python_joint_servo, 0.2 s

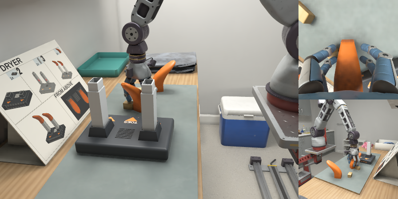R joints 11 39 112 -1 29 -157, 777 -95 55, -1 0 -100, -84 54 0, 60, tips 18 -37 146, 18 39 147, -18 39 147, -18 -39 146. Torso joints 430. Base. Camera 594 792 473, 15 -89 -42, -99 -15 -4
arm.servo_j([0.184, 0.675, 1.958, -0.009, 0.513, -2.748])
arm.gripper.move(0.060)
arm.move_thumb(0.018, -0.037, 0.146)
arm.move_index(0.018, 0.039, 0.147)
arm.move_middle(-0.018, 0.039, 0.147)
arm.move_ring(-0.018, -0.039, 0.146)
torso.move(0.430)
base.move(0.000, 0.000, 0.000)

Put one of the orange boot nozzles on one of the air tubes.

arm.servo_j([0.186, 0.674, 1.966, 0.002, 0.496, -2.759])
arm.gripper.move(0.050)
arm.move_thumb(0.018, -0.030, 0.146)
arm.move_index(0.018, 0.029, 0.146)
arm.move_middle(-0.018, 0.030, 0.146)
arm.move_ring(-0.018, -0.029, 0.145)
